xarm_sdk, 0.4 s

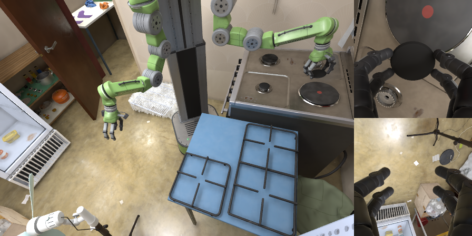R 387 -536 888, 25 -27 -93, 89 -32 33, 69, tips 18 -43 147, 18 42 147, -18 42 147, -18 -42 147. L 392 622 926, 14 19 -97, -13 -97 -21, 62, tips 18 39 146, 18 -39 147, -18 -40 146, -18 39 146. Base. Camera 1053 -204 1659, -64 2 -76, 22 96 -16
right.set_servo_cartesian([386.8, -535.8, 888.3, 160.3, 9.4, 66.9])
right.set_gripper_position(465)
right.move_thumb(18.4, -42.8, 146.5)
right.move_index(18.4, 42.3, 146.8)
right.move_middle(-18.4, 42.3, 146.8)
right.move_ring(-18.4, -42.3, 146.8)
left.set_servo_cartesian([392.1, 621.7, 925.7, -167.8, -6.6, -9.3])
left.set_gripper_position(418)
left.move_thumb(18.4, 38.9, 146.5)
left.move_index(18.4, -39.1, 146.5)
left.move_middle(-18.4, -40.0, 146.3)
left.move_ring(-18.4, 39.2, 146.2)
base.move(0.0, 0.0, 0.0)

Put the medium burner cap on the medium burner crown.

right.set_servo_cartesian([386.8, -535.6, 888.4, 160.2, 9.4, 66.9])
right.set_gripper_position(470)
right.move_thumb(18.4, -43.4, 145.8)
right.move_index(18.4, 42.6, 146.8)
right.move_middle(-18.4, 42.6, 146.8)
right.move_ring(-18.4, -42.7, 146.8)
left.set_servo_cartesian([318.4, 697.7, 919.7, -172.4, -2.5, -6.3])
left.set_gripper_position(321)
left.move_thumb(18.2, 30.5, 145.6)
left.move_index(18.4, -25.3, 144.6)
left.move_middle(-18.4, -26.0, 144.4)
left.move_ring(-18.4, 25.2, 144.3)
base.move(0.0, -0.1, 0.0)
